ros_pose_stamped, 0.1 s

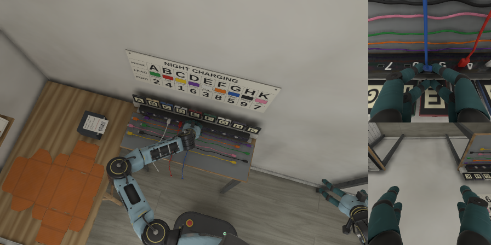R 390 -350 1229, 57 0 -82, 0 100 0, 112, tips 19 -66 131, 19 66 131, -19 66 131, -19 -66 131. L 589 234 921, 60 -1 -80, 2 100 0, 12, tips 19 11 130, 19 -17 132, -19 -5 131, -19 8 131. Base. Camera 150 156 2227, 32 9 -94, 27 -96 0
right_pose: {position: {x: 0.3904, y: -0.3496, z: 1.2294}, orientation: {x: 0.001, y: 0.954, z: 0.000, w: 0.299}}
right_gripper: {position: 0.1117}
right_thumb: {thumb_x: 0.0186, thumb_y: -0.0659, thumb_z: 0.1311}
right_index: {index_x: 0.0186, index_y: 0.0658, index_z: 0.1312}
right_middle: {middle_x: -0.0186, middle_y: 0.0658, middle_z: 0.1312}
right_ring: {ring_x: -0.0186, ring_y: -0.0658, ring_z: 0.1312}
left_pose: {position: {x: 0.5890, y: 0.2341, z: 0.9209}, orientation: {x: 0.012, y: 0.948, z: -0.002, w: 0.319}}
left_gripper: {position: 0.0123}
left_thumb: {thumb_x: 0.0187, thumb_y: 0.0112, thumb_z: 0.1297}
left_index: {index_x: 0.0186, index_y: -0.0174, index_z: 0.1318}
left_middle: {middle_x: -0.0186, middle_y: -0.0051, middle_z: 0.1306}
left_ring: {ring_x: -0.0186, ring_y: 0.0077, ring_z: 0.1308}
base: {forward: 0.0000, left: 0.0000, turn_left: 0.000}

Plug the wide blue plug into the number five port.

right_pose: {position: {x: 0.3906, y: -0.3494, z: 1.2293}, orientation: {x: 0.000, y: 0.954, z: 0.000, w: 0.299}}
right_thumb: {thumb_x: 0.0186, thumb_y: -0.0658, thumb_z: 0.1312}
right_index: {index_x: 0.0186, index_y: 0.0657, index_z: 0.1312}
right_middle: {middle_x: -0.0186, middle_y: 0.0657, middle_z: 0.1312}
right_ring: {ring_x: -0.0186, ring_y: -0.0657, ring_z: 0.1312}
left_pose: {position: {x: 0.5896, y: 0.2344, z: 0.9214}, orientation: {x: 0.012, y: 0.948, z: -0.001, w: 0.319}}
left_gripper: {position: 0.0000}
left_thumb: {thumb_x: 0.0186, thumb_y: 0.0079, thumb_z: 0.1287}
left_index: {index_x: 0.0176, index_y: -0.0117, index_z: 0.1301}
left_middle: {middle_x: -0.0186, middle_y: -0.0010, middle_z: 0.1287}
left_ring: {ring_x: -0.0186, ring_y: 0.0034, ring_z: 0.1285}
